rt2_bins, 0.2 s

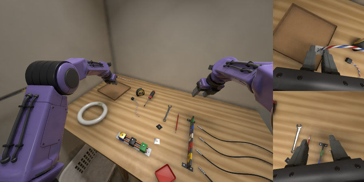R 654 -197 205, 38 8 -92, 22 -98 1, 53. L 712 389 138, 57 -1 -82, -1 -100 0, 19. Base. Head 17 37. Camera 133 25 559, 76 23 -61, 29 -96 0

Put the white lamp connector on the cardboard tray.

0 128 128 128 128 128 128 112 129 162 115 128 127 146 254 128 128 128 128 128
